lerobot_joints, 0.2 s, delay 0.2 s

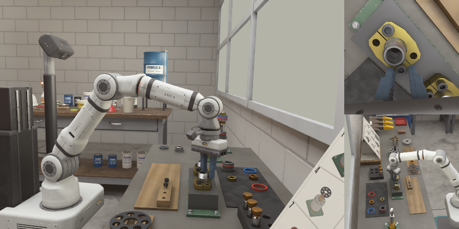R joints 9 31 73 0 75 113, 659 -97 91, 0 0 -100, -84 54 0, 21. Torso joints 277. Base. Camera 679 -957 397, -16 98 -13, 99 17 2
{"j1.pos": 9.2, "j2.pos": 31.1, "j3.pos": 73.4, "j4.pos": 0.2, "j5.pos": 75.5, "j6.pos": 113.2, "grip.pos": 19, "t1.pos": 277.2, "forward.pos": 0.0, "left.pos": 0.0, "turn_left.pos": 0.0}

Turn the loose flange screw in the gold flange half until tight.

{"j1.pos": 9.3, "j2.pos": 29.8, "j3.pos": 75.4, "j4.pos": 0.2, "j5.pos": 74.6, "j6.pos": 58.7, "grip.pos": 19, "t1.pos": 277.2, "forward.pos": -0.1, "left.pos": 0.0, "turn_left.pos": 0.0}
